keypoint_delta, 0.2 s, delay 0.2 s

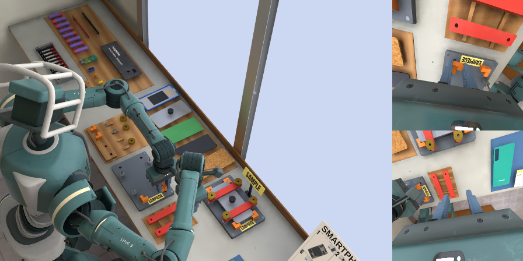R 52 1365 847, 1 100 0, 53 -1 -85, 40. L -35 1511 1001, 0 100 0, -84 0 -55, 23. Base. Camera 1545, 4 77 64, 100 -5 0

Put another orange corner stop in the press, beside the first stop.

R500500500 L501504501503499503495499498
